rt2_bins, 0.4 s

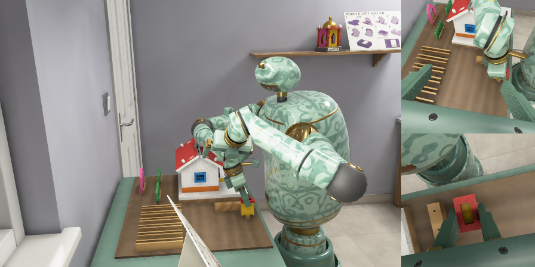R 267 116 873, -34 1 -94, 1 100 0, 31. L 365 234 1092, 17 -71 -69, -98 -4 -20, 110. Base. Camera 515 1301 1479, -7 -96 -28, -100 8 -3

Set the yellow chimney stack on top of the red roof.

0 128 128 133 128 128 128 190 128 128 128 128 128 128 0 128 128 128
